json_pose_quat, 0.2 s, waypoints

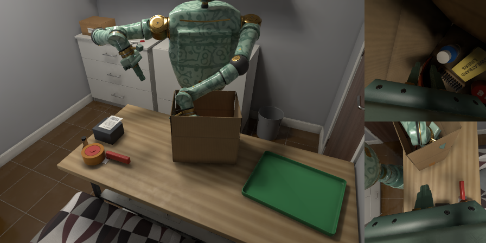R 355 -302 351, 10 42 -90, 97 -23 0, 0. L 521 -54 104, 52 23 -83, -80 -23 -56, 26. Base. Camera 1467 -73 919, -80 -3 -60, -2 100 -2
{"right": {"position": [0.355, -0.302, 0.351], "rotation": [0.138, -0.765, -0.604, -0.176], "gripper": 0.000}, "left": {"position": [0.521, -0.054, 0.104], "rotation": [0.256, -0.769, 0.566, -0.147], "gripper": 0.026}, "base": [0.000, 0.000, 0.000]}

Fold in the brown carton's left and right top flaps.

{"left": {"position": [0.518, -0.060, 0.146], "rotation": [0.216, -0.784, 0.560, -0.159]}}
